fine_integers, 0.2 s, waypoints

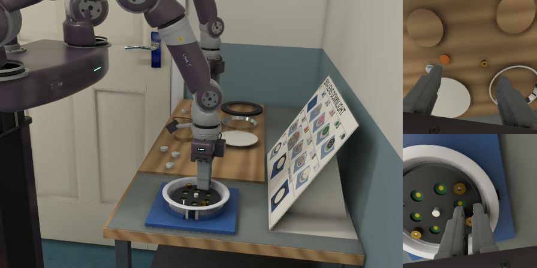R 471 -4 50, 0 0 -100, -6 100 0, 12. L 355 450 141, 1 -1 -100, 18 98 -1, 72. Base. Camera 718 -951 553, -25 90 -36, 96 28 4
47072,-444,5039,-920,31360,35,1209,35518,44964,14065,2882,31220,-137,7247,0,0,0

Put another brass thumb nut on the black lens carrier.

46962,-275,5045,1750,31278,97,2709,35537,44983,14048,2883,31221,-119,7247,0,0,0
